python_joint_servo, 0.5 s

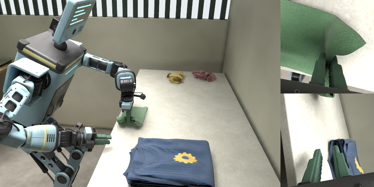R joints 95 85 -114 134 -60 -33 42, 436 -276 852, 85 46 -26, 30 0 95, 20. L joints 104 -2 -80 76 71 -100 75, 501 -62 854, 3 7 -100, 0 -100 -7, 8. Torso joints 383. Base. Camera 710 -1223 1540, -11 90 -41, 99 13 0
right.servo_j([1.653, 1.487, -1.993, 2.339, -1.046, -0.574, 0.733])
right.gripper.move(0.020)
left.servo_j([1.822, -0.030, -1.399, 1.327, 1.238, -1.740, 1.309])
left.gripper.move(0.008)
torso.move(0.383)
base.move(0.000, 0.000, 0.000)

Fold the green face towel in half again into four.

left.servo_j([1.784, 0.138, -1.291, 1.522, 1.274, -1.671, 1.309])
left.gripper.move(0.004)
